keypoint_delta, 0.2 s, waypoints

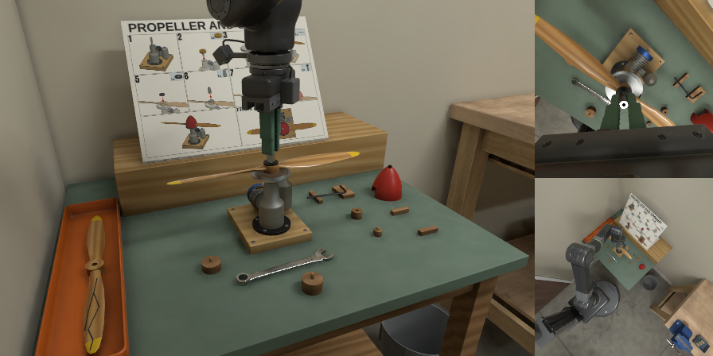R 3 220 607, 0 100 0, 40 0 92, 11. Base. Camera 396, -1 42 91, 100 1 0

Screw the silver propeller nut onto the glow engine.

R500499500493501493508501507 B500500500
